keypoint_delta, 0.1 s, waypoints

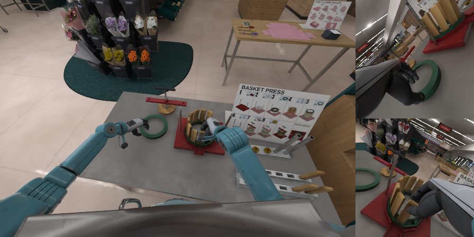R 121 532 317, -26 96 13, 17 -8 98, 7, tips 14 35 124, 24 56 125, 6 57 125. L -200 643 397, 15 97 18, -62 23 -75, 36, tips 15 -22 124, 24 -72 125, 7 -72 125. Base. Head -3 53. Camera 696, 0 80 60, 100 0 0

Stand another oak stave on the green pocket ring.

R500510500501500507499501494t501513496i499493498m500494498 L500500500504498503498501496t500500500m500500500 B500500500 E502500
